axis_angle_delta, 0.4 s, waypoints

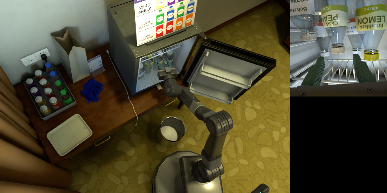R 711 260 1002, 97 16 -17, -16 99 0, 51. Base. Camera -70 536 2343, 38 -10 -92, -6 -99 9

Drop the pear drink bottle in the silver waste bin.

position: 7.2 1.1 -1.4
base: 0.0 0.0 0.0
